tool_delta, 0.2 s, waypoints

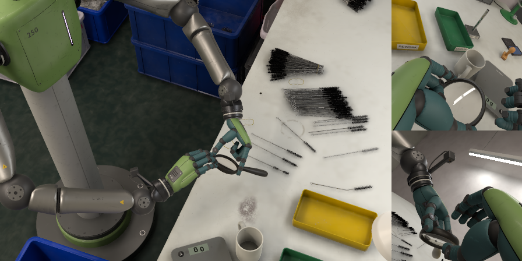R -20 1316 875, 73 54 43, 42 -84 35, 40, tips 15 19 124, 21 74 125, 4 74 125, -12 75 122, -28 77 109. L 43 1351 900, -53 48 -70, -84 -22 49, 54, tips 15 0 125, 15 -93 127, 6 -44 63, -11 -43 56, -22 -42 51. Camera 2227, -3 80 60, 100 4 0

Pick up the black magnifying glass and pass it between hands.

R500500503500500499501t500500500i500500500m500500500r500501500 L500500500500500500485t502470499i501523501m500500500r500500500l501500500
